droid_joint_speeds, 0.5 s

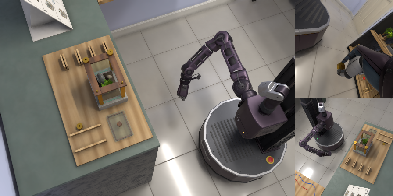R joints 63 99 -97 116 120 -36 -71, 299 -329 312, 0 0 -100, 48 88 0, 11, tips 12 22 104, 13 54 106, 5 38 53, -9 35 47, -18 35 43. Torso joints 118. Base. Camera 797 365 2066, -14 -39 -91, -95 30 2

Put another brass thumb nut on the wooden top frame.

[0.06, 0.01, -0.03, 0.01, -0.02, -0.02, 0.02, 1.00, 0.000, 0.000, 0.000, 0.000, 0.000, 0.000, 0.000, 0.000, 0.000, 0.000, 0.000, 0.000, 0.000, 0.000, 0.000, 0.099, 0.000, 0.000, 0.000]
